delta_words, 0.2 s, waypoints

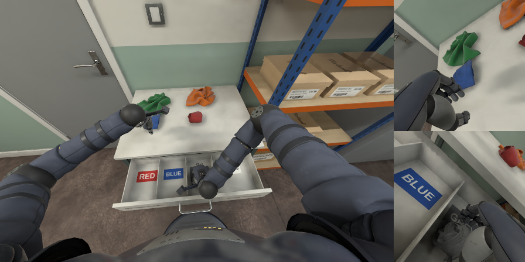R 6 702 231, 0 100 0, -20 0 98, 76, tips 15 1 124, 21 92 125, 4 92 126, -12 93 122, -28 95 107. L -224 493 400, 0 100 0, 34 0 -94, 28, tips 15 -26 125, 21 -68 125, 4 -68 125, -13 -68 122, -27 -70 109. Base. Head -5 52. Camera 1406, 0 79 62, 100 0 0

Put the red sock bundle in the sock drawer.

R up 11 near 1 open 1t500500500i500500500m500500500r500500500l500500500 L right 0 close 1t500500499m500500500r500500500l500500500 B500500500 E500500
